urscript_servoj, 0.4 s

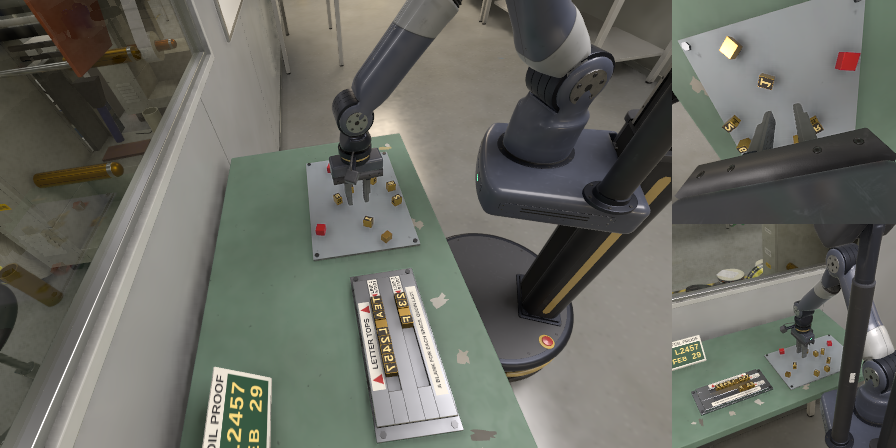R joints -28 45 94 0 41 -90, 443 209 57, 0 0 -100, 89 47 0, 29. Torso joints 527. Base. Camera 280 733 594, 27 -60 -75, -95 -30 -10
servoj([-0.4953, 0.7838, 1.6361, 0.0078, 0.7195, -1.5652])
rq_move(188)
set_torso([0.527])
set_base([0.000, 0.000, 0.0000])

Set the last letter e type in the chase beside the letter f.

servoj([-0.3103, 0.8202, 1.5911, -0.0001, 0.7275, -1.7620])
